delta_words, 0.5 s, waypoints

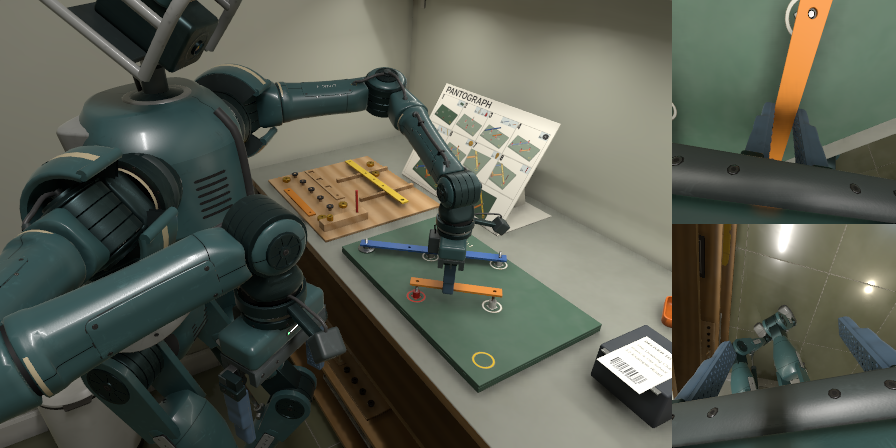R -73 445 376, -1 100 0, -58 0 -82, 110. L 205 613 775, 0 100 0, -24 0 -97, 21. Base. Camera 676, -2 52 86, 100 3 0

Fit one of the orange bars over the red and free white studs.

L down 13 close 21 B500500500
